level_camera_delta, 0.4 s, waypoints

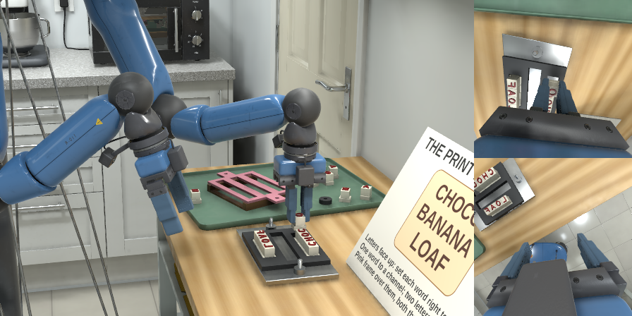R -99 512 1263, 34 94 -4, -12 0 -99, 94. L 125 598 1480, 0 100 0, 98 0 22, 19. Base. Camera 661, 0 31 95, 100 0 0

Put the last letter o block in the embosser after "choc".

R500500500 L500510499500500500481 B500500500
